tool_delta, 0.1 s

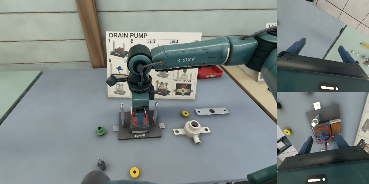R 3 375 307, 0 100 0, -7 0 100, 70. L -436 250 180, 0 100 0, -96 0 -27, 110. Base. Head -16 42. Camera 1264, 0 67 75, 100 0 0

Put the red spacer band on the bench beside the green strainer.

R500500504 L500500500 B500500500
